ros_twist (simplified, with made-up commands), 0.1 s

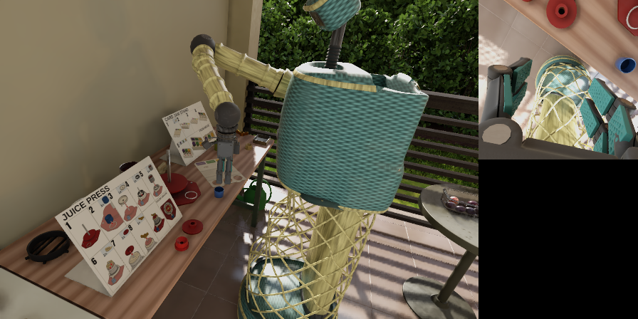R 390 186 249, -1 1 -100, 5 -100 -1, 76. Base. Camera 295 1051 774, 5 -88 -47, -99 -9 8

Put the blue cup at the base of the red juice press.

twist: {linear: {x: 0.079, y: -0.218, z: -0.157}, angular: {x: 0.00, y: 0.00, z: 0.00}}
gripper: {position: 0.076}
cmd_vel: {linear: {x: 0.000, y: 0.000}, angular: {z: 0.00}}
